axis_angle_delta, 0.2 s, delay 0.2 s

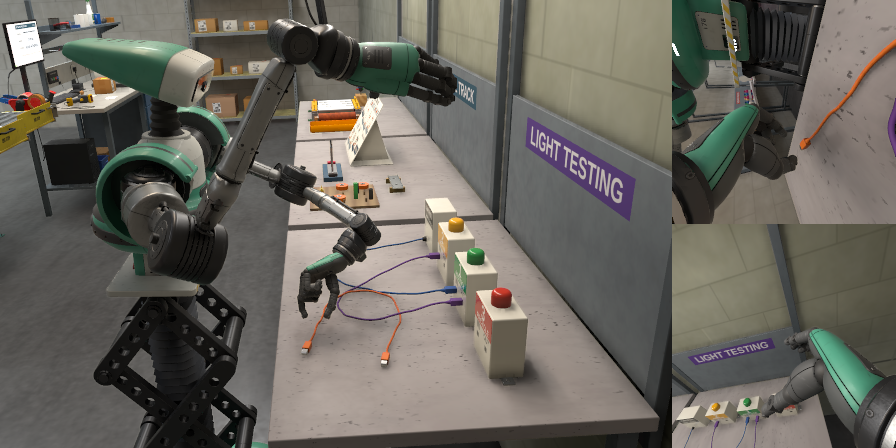R 493 -374 591, 38 72 -57, 92 -36 16, 96, tips 15 -12 123, 21 106 124, 4 106 125, -13 107 122, -28 104 102. L 322 -121 67, -11 -69 -71, 99 -15 -1, 20, tips 16 -22 124, 15 -72 126, 6 -43 74, -10 -40 66, -22 -39 59. Base. Camera 350 -1302 733, 2 93 -36, 100 -4 -4

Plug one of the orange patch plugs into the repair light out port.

right position: 0.0 0.0 0.0; rotation: 0.76 -0.52 0.38 0.1
left position: -1.7 -2.7 -2.8; rotation: -0.01 0.00 -1.00 7.4; gripper: 2.1; thumb: 0.0 -0.1 0.0; index: 0.0 0.0 0.0; middle: -0.1 0.0 0.0; ring: 0.0 0.0 0.0; little: 0.0 0.0 0.0
base: 0.0 0.0 0.0
